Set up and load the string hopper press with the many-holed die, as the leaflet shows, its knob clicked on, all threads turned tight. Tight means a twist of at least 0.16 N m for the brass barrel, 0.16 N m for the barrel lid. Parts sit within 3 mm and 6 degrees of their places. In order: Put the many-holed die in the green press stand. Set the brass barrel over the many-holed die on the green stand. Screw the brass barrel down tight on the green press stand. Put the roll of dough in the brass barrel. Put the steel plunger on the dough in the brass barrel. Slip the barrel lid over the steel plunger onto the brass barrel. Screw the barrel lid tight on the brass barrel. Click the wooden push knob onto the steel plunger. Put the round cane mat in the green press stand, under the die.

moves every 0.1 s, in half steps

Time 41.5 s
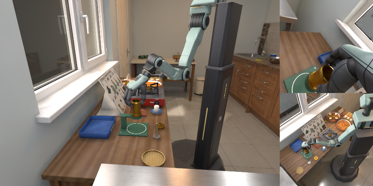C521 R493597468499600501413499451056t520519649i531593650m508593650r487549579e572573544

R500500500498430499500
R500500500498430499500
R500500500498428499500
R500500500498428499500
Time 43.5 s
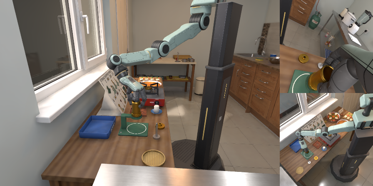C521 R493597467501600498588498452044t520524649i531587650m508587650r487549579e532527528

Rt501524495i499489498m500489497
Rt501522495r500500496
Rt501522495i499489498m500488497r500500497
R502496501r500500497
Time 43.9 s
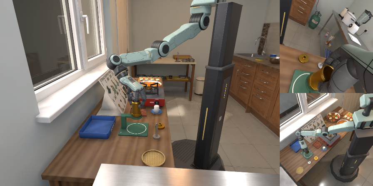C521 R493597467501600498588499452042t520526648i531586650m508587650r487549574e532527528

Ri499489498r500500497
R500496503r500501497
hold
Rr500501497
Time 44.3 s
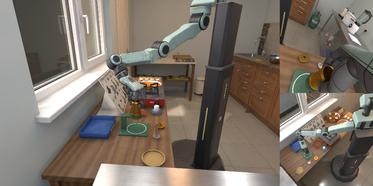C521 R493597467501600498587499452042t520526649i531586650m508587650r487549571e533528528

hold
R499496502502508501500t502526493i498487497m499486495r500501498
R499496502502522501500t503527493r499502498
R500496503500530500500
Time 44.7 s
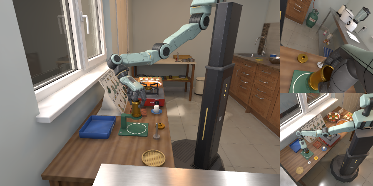C521 R493597468500600499583499445041t520526648i531586650m508587650r487551568e534533530

R499496502500534500500
R500496500500542500500
R502496501499550502500
R500496503499552502500
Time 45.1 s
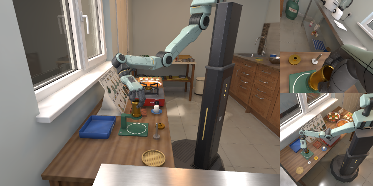C521 R493597468500600499562499421041t520526649i531586650m507587650r486552567e541548537

R500496503500554500500
R499496502500564500500
R499496502500570500500
R500496503499574502500
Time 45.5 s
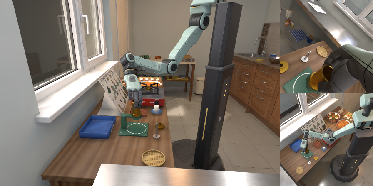C521 R493597468500600499519499402041t521526649i531586650m507587650r486552567e551561544

R502496501499574502500
R500496500500574500500
R499496502502574501500
R500496503500574503500
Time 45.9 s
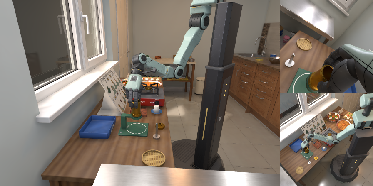C521 R493597467500600499462499407041t521526649i531586650m507586650r486552567e564570548

R500496503500572503500t500527493i498486497
R499496502502570501500
R499496502502570501500
R499496502502570501500
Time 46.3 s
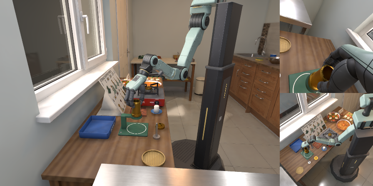C521 R493597467499600500420499441041t521526649i531586650m507586650r486552567e572573546

R499496502502572501500
R499494502502572501500
R499494502502574501500
R499496502500578500500
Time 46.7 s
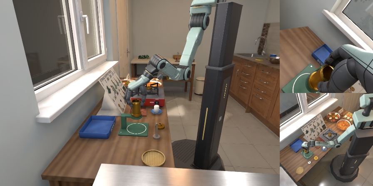C521 R493598467499600500400499493041t521526649i530586650m507586650r486552567e573570538

R499494502500578500500m500487496
R500494503502580501500
R500494503503580500500
R499494504501568498500t500527492
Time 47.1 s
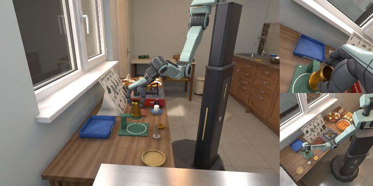C521 R493598467499600501414499552041t521526649i530586650m508586650r486552567e569560524

R499494504500554500500t499521495i499490498m500490497
R499494504500532500500t500507499i500497499m500497499
Rt501500500i500501500m500501500
R502496504t501500500
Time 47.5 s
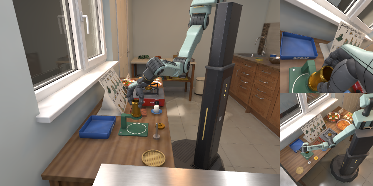C521 R493597467500600501431499572044t520523649i531586650m508586650r486552567e565552518

R502498501500496500500i500502500m500502500
R502502501500476500500t500501500i500502500
R502502501500452500500t500499500i500504500m500504500
R502502501500434500500t499495499i500506500m500506500r500498504
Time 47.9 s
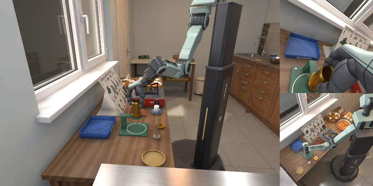C521 R493597467499600501419499558048t521522649i531589650m508589650r486552567e568558522

R500500503498424499500i500504500m500504500r501497507
R500500503498420499500m500502500r501497508
R500502500500420500500t499500500r500499507
R500502500500422500500r500500505
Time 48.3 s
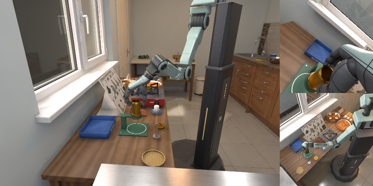C521 R493597468499600501400499502056t520518648i531593650m508593650r487548576e573569535

R502500501497424500500r500500504
R502500501497426500500
R502500501498428499500
R500500500498430499500
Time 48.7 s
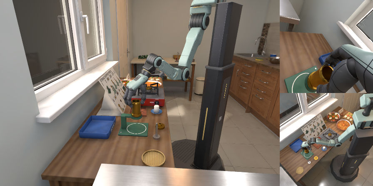C521 R493597468499600501415499448055t520519648i531593650m508593650r487548580e572573545

R500502500498430499500
R500502500498430499500
R500500500498428499500
R500500500498428499500
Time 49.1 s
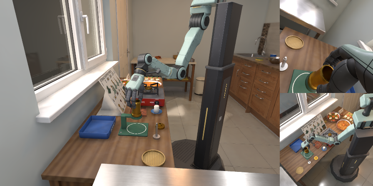C521 R493597468498600500454499411055t520519648i531593650m508593650r487548580e566571548

R500500500498426499500
R500500500500424497500
R497498500500426497500
R498498499500426497500
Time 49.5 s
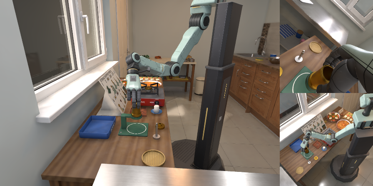C521 R493597468498600499510500400055t520519648i531593650m508593650r487548580e554563545

R500498500500428497500
R500498500500434497500
R500498500498444499500
R502498501500450500500
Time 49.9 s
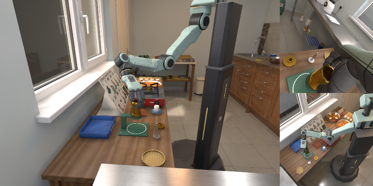C521 R493597468500600498557499418055t520519648i531593650m508593650r487548580e542550538

R500498500500450500500m500499500
R498498499500456500500t500504500i500496500m500496500
R500498500500464500500t500508500i500493500m500495500
R500500500500468500500t500510500i500495500m500495500
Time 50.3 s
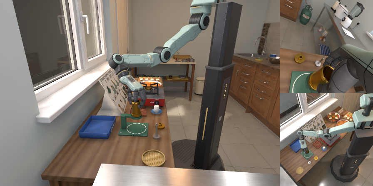C521 R493597468500600498581499442049t520522648i531589650m508590650r487548580e535536532

R500500500502474501500t500504500i500495500m500499500
R502498501i500498500m500498500
Rt500512498i499493499m500493498r500500497
R499500502500500500500t501524494i499489497m500488496r500500496
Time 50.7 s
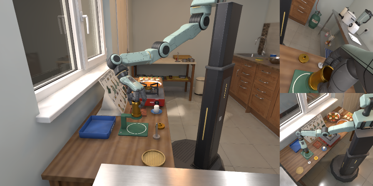C521 R493597468500600499587499451044t520525649i531587650m508588650r487548579e533529528

Rt502527493i498487497m500487496
R500498500t502528493i498485497m500485496r500500497
R500498500500506500500t502527493r500500497
R500498500500518500500r500500497
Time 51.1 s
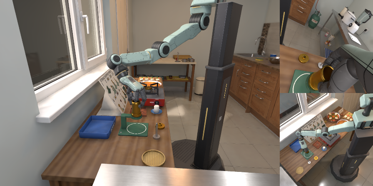C521 R493597468500600499587499450042t520526648i531586650m508587650r487548574e533530529

R500498500500528500500r500501497
R500498500500532500500r500501497
R499500502500540500500
R499498502500550500500r500501497
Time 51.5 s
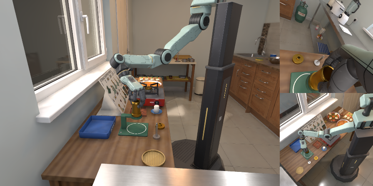C521 R493597468500600499571499430042t520526649i531586650m508587650r487549571e538543535

R500498500500554500500
R500498500500556500500
R499498502499562502500r500502498
R499500502499570502500
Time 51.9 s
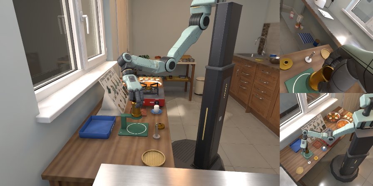C521 R493597468500600499534499406042t520526649i531586650m508587650r487551568e548558542

R499498502500576500500
R499498502500576500500
R499500502500574500500
R499498502502574501500
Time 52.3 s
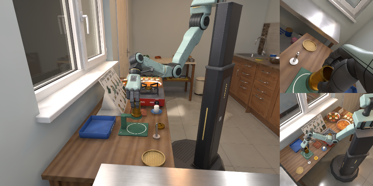C521 R494597467500600499477499403042t521526649i531586650m508587650r487552567e561569547

R499498502502572501500
R499498502500572503500
R499498502502570501500
R499498502502570501500
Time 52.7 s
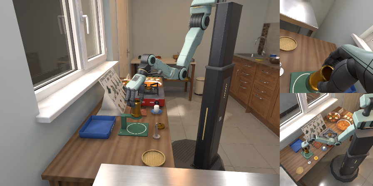C521 R494597467499600499429499430042t521526649i531586650m508587650r487552567e570573547

R499498502502570501500t500527493
R499498502500572500500
R498498503500574500500
R499498504502574501500
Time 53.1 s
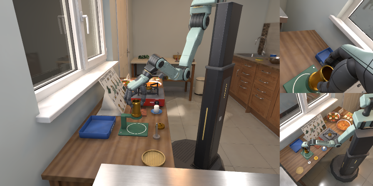C521 R493597467499600499402499478042t521526649i531586650m508587650r487552567e573572541

R498498503503576500500
R499498504503580500500
R499498504503580500500
R501498506501574498500
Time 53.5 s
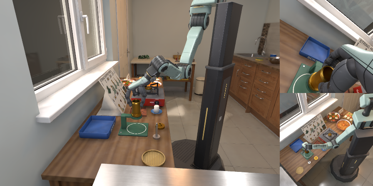C521 R493597467499600500407499536042t517526649i531585650m509587650r487552567e571563528

R501498506501564498500i498488497
R501498506501546498500t508526493i498489497m499487495
R501498506501530498500t511525495m499488496
R502496504501520498500t514523495i497491498
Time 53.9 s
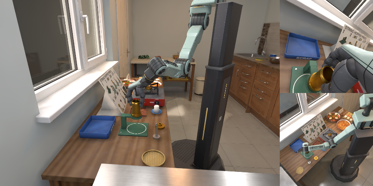C521 R493598467499600501425499566040t509526648i532584649m509586650r487552567e567555520

R503496505501516498500t517523495
R502496504501512498500m499490497
R498498499t515523495m500493498
Rt515522495m500494498
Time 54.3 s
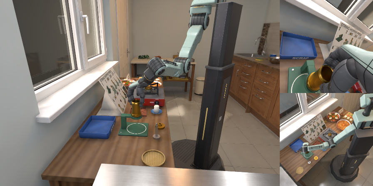C521 R494597468499600502430498571040t513526648i531585650m508583649r487552567e566553519

hold
Rt513518497i498492499m500495499
Rt505507499i499497499m500498499
Rt499500500i500500499m500501500
Rt500499500i500501500
Rm500501500
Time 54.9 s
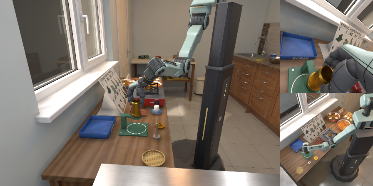C521 R493597468499600502431498572043t511523648i531586650m508585649r487552567e566553519

R498496499498494499500t502500500i500501500
R500492500498486499500t502498500i500503500m500502500
R502486501501480498500t503495500i500506500m500507500r500499503
R500482500501474498500t505493500i500507500m500510500r500498506
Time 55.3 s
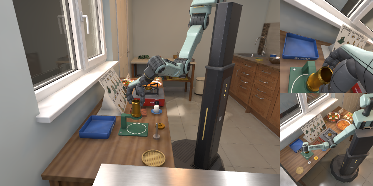C521 R493595468499600501424499565049t513521648i531590650m508588649r487552568e567555520

R501482498500470500500t505496500m500507500r500499506
R502478501500468500500r500499507
R502472501500474500500t502501500r500499506
R500468500500484500500r500498505
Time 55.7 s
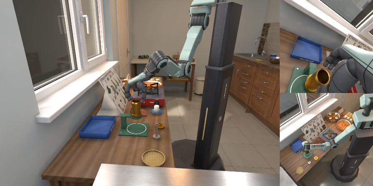C521 R493590468499600501412499547059t518517648i531594650m508595650r487550576e569559524

R500478500r500499503
Rr500499502
R500500500500500500500
hold
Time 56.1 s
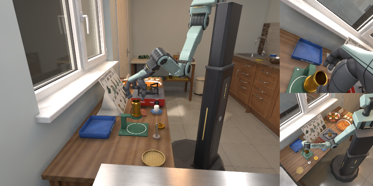C521 R493587468499600501410499544058t519517648i531595650m508595650r487548580e569559524

hold
hold
R501502498
hold
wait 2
